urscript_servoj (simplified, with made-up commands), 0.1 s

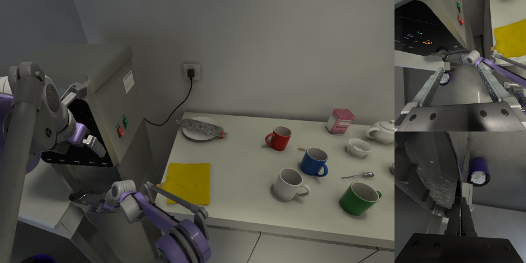R joints -46 68 119 27 57 -57, 452 483 32, 3 66 -75, -100 -3 -6, 2. L joints 22 -20 65 -1 55 155, 369 328 505, 45 22 -86, -1 -97 -25, 80. Torso joints 321. Camera 42 8 854, 77 7 -64, 9 -100 0
right: servoj([-0.8112, 1.1804, 2.0821, 0.4721, 0.9942, -0.9872])
right: rq_move(248)
left: servoj([0.3773, -0.3504, 1.1333, -0.0125, 0.9588, 2.7086])
left: rq_move(1)
set_torso([0.321])

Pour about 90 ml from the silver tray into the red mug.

right: servoj([-0.8153, 1.1655, 2.0907, 0.4653, 0.9858, -0.9730])
right: rq_move(255)
left: servoj([0.3764, -0.3513, 1.1331, -0.0133, 0.9587, 2.7097])
